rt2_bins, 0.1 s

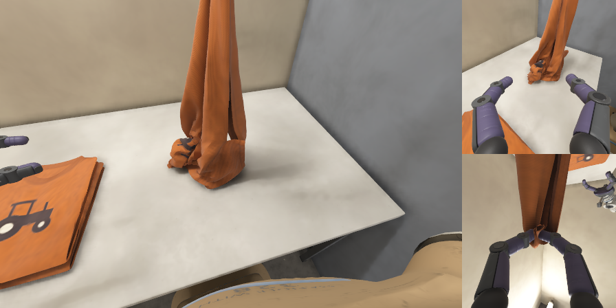R 463 -146 1316, 47 82 -32, -87 49 0, 1, tips 0 -12 144, 0 6 143. L 372 237 1083, 48 -81 -33, -84 -53 10, 89, tips 0 53 146, 0 -53 147. Base. Head -18 49. Camera 102 -23 1289, 63 -20 -75, -30 -95 0

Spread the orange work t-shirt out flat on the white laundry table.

0 128 129 130 128 128 128 255 128 128 128 128 128 128 128 128 128 127 127 128 73 128 128 128 128 128 128 128 128 128 128 128
